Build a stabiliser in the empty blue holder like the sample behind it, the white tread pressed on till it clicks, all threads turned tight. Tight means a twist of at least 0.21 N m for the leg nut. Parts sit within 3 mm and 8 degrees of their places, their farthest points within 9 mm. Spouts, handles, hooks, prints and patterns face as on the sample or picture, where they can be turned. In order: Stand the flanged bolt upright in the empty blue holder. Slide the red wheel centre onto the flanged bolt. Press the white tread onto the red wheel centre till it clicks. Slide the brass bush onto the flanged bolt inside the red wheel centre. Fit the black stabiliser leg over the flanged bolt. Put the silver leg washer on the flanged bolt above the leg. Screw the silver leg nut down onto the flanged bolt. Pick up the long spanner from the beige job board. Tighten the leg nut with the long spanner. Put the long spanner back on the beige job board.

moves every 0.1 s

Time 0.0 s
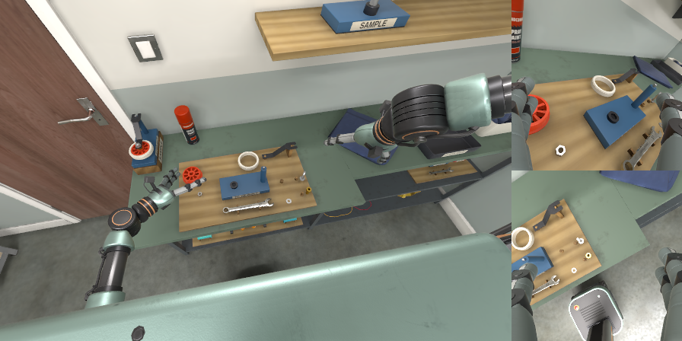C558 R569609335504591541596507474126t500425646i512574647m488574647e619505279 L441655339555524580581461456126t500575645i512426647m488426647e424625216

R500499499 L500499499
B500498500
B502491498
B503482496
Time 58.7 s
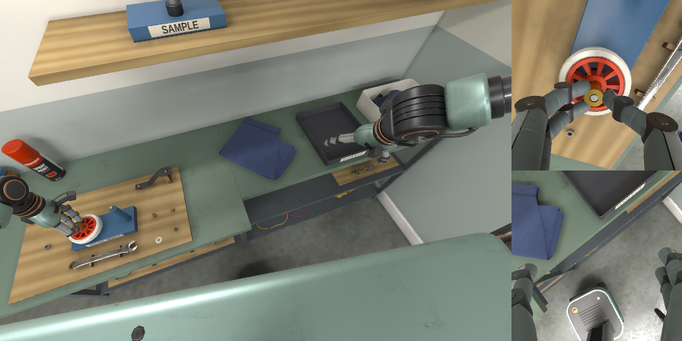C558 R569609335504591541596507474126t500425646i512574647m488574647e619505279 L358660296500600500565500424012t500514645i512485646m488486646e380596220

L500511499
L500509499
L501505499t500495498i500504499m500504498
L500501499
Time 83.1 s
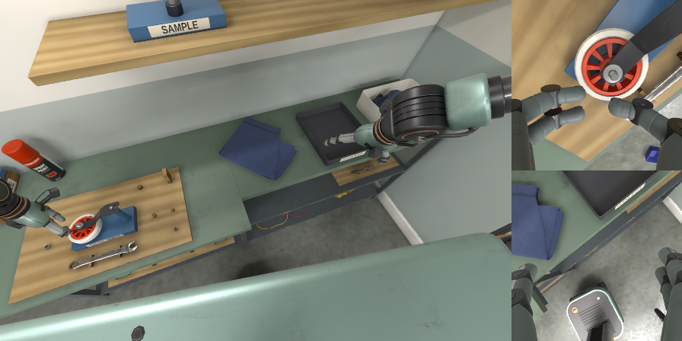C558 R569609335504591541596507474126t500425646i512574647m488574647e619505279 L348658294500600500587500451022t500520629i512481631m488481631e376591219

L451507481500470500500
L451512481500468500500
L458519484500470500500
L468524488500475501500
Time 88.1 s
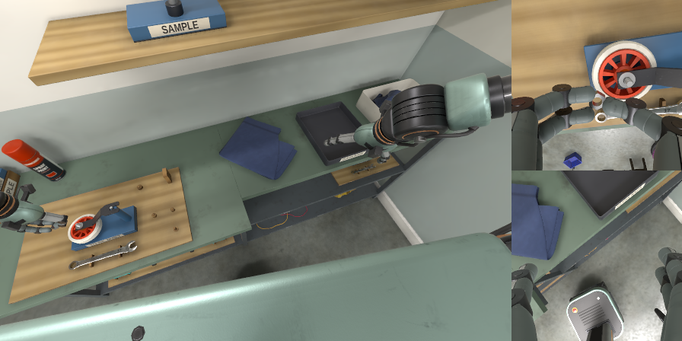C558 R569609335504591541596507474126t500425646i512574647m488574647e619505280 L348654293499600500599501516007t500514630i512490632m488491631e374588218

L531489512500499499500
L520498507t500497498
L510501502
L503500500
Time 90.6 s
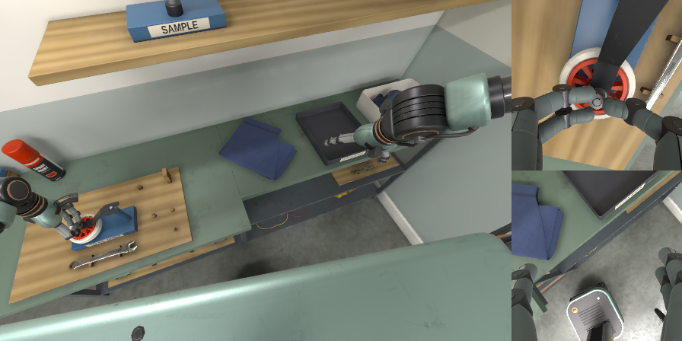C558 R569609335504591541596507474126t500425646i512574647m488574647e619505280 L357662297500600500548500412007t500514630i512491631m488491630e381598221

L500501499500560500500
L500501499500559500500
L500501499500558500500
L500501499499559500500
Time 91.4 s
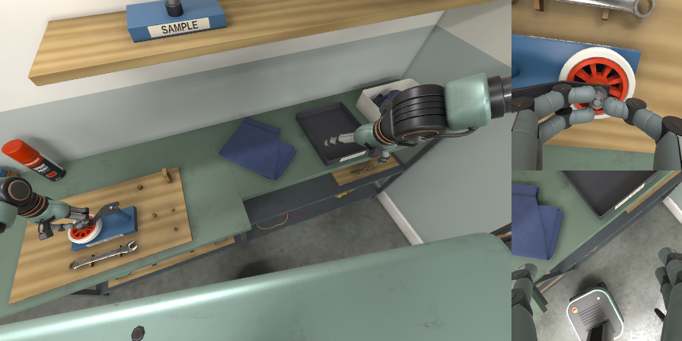C558 R569609335504591541596507474126t500425646i512574647m488574647e619505280 L357662297500600500409500459007t500514630i512491631m488491630e381598221

L500500499500559500500
L501501499500560501500
L501501499500559501500
L500501499500558500500
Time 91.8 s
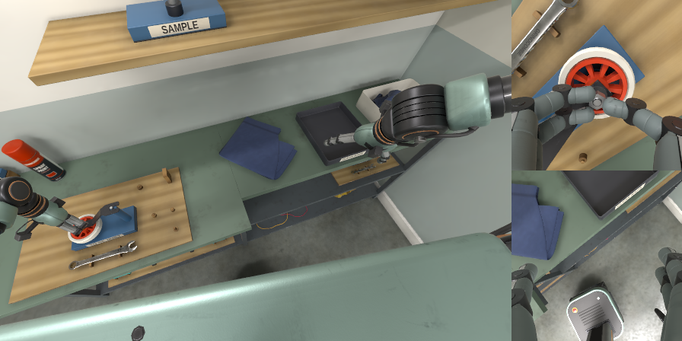C558 R569609335504591541596507474126t500425646i512574647m488574647e619505280 L358662297499600500415499552007t500514630i512491631m488491630e381598221

L500500499499550500500
L500500499500538500500
L500500499500522500500
L500500498500508500500
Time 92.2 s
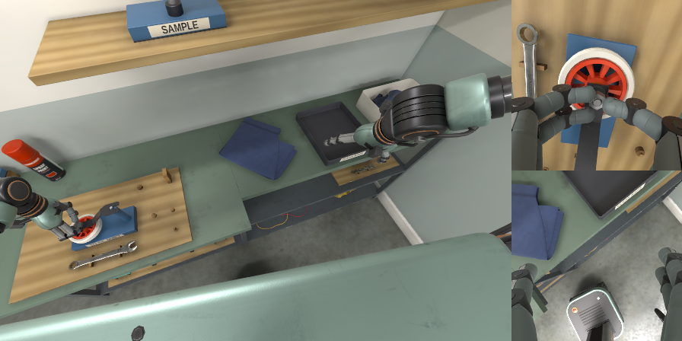C558 R569609335504591541596507474126t500425646i512574647m488574647e619505280 L358662297500600500454500589007t500514630i512491631m488491630e381598221

hold
hold
L500500499500499500500t500494497i500505497m500504498
L500500499500498500500t500498499i500502499m500502499
L500500499500497500500t500501500i500499500m500499500
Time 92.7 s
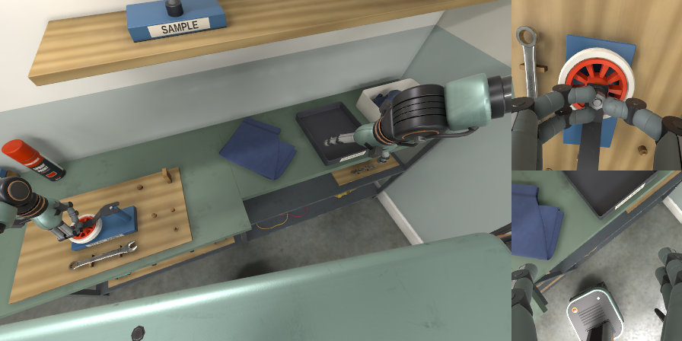C558 R569609335504591541596507474126t500425646i512574647m488574647e619505280 L358662297500600500457500590007t500514630i512491631m488491630e381598221

L500500499500495500500t500502500i500498500m500498500
L500500499500484500500t500504500i500496500m500496500
L500500499500471500500t500504500i500496500m500496500
L500499499500457500500t500501500i500495500m500496500
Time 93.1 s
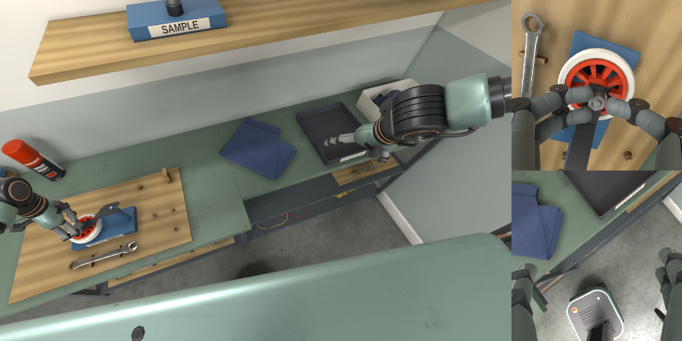C558 R569609335504591541596507474126t500425646i512574647m488574647e619505279 L358662297500600500442500582012t500517630i512488631m488488630e381598221

L500498499500447500500m500497500
L500498499500444500500
L500499499500442500500t500499500
L500499499501442500500i500500499
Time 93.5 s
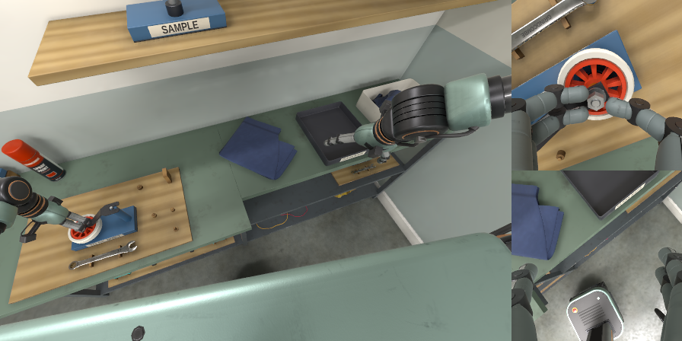C558 R569609335504591541596507474126t500425646i512574647m488574647e619505279 L357662297500600500400500509016t500517630i512484631m488485630e381598221

L501499499501441500500
L501499499500442500500
L501499499500442499500
L500499499500442500500
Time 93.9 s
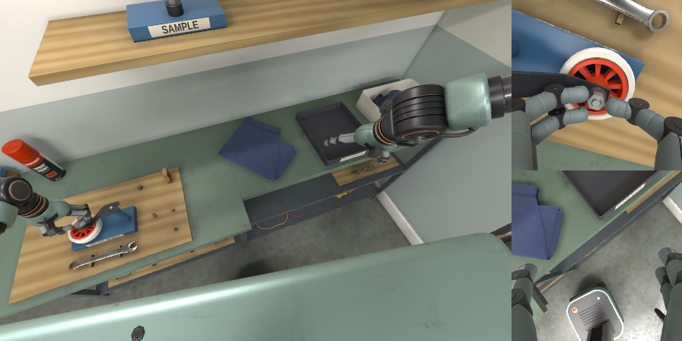C558 R569609335504591541596507474126t500425646i512574647m488574647e619505280 L358662297500600500421500438015t500517630i512484630m488485630e381598221

L500499498500442500500
L501499499501442500500
L501499499501442500500
L501499499500442500500
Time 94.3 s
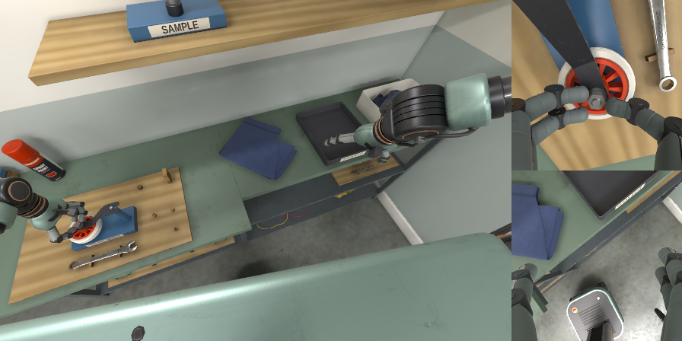C558 R569609335504591541596507474126t500425646i512574647m488574647e619505279 L358662297500600500495500400015t500517630i512484630m488485630e381598221

L501500499500442500500
L501500499500441500500
L500500499501441500500
L500499499501442500500
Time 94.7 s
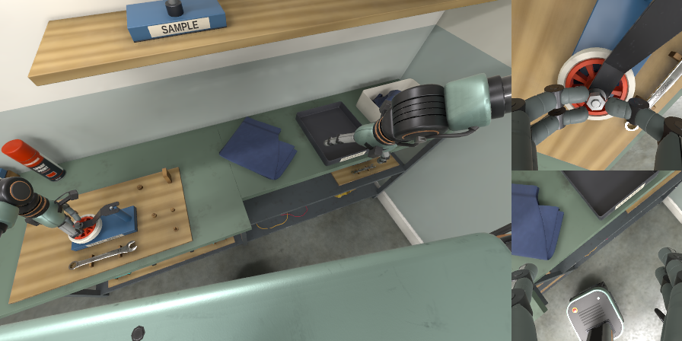C558 R569609335504591541596507474126t500425646i512574647m488574647e619505279 L358662297500600500580500440015t500517630i512484630m488485630e381598221

L500499499500443500500
L501500499500442499500
L501500500501441500500
L500500500500442500500
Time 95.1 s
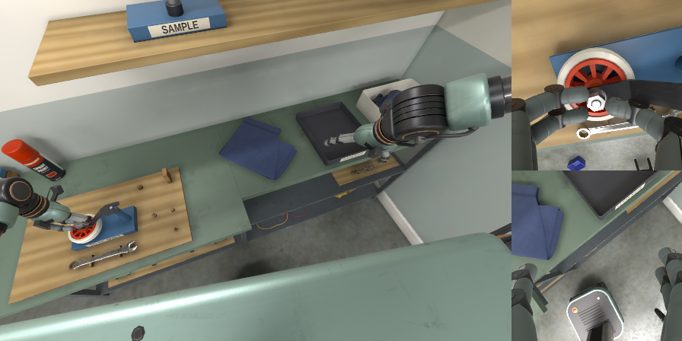C558 R569609335504591541596507474126t500425646i512574647m488574647e619505280 L358663297500600500600500509015t500517630i512484630m488485630e381598221

L500500499500443500500
L500500499500451500500
L500500499500462500500
L501499499500478500500
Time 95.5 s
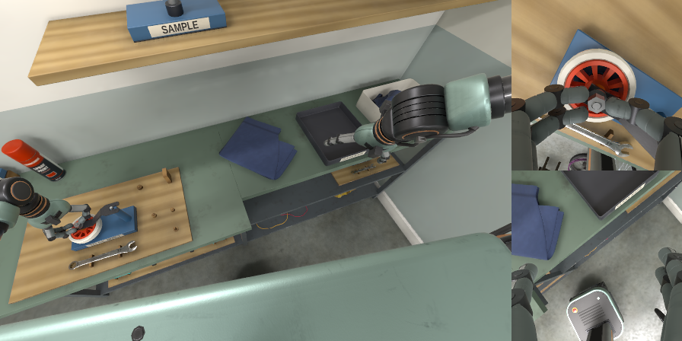C558 R569609335504591541596507474126t500425646i512574647m488574647e619505279 L358663297500600500561500579015t500517630i512484630m488485630e382598221

L501499499
hold
hold
L500499499501501500500t500496500i500504500m500504500
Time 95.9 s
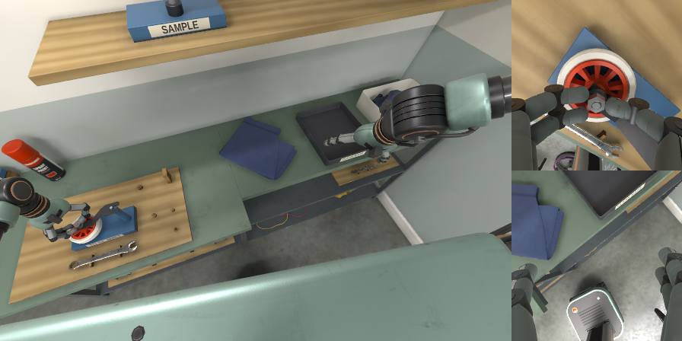C558 R569609335504591541596507474126t500425646i512574647m488574647e619505279 L358663297500600500556500583015t500517630i512484630m488485630e382599221

Lt500495500i500505500m500505500
L500499499500502500500t500495500m500505500
Lt500502500i500505500m500500499
L500499499500502500500t500500499i500501500m500501499
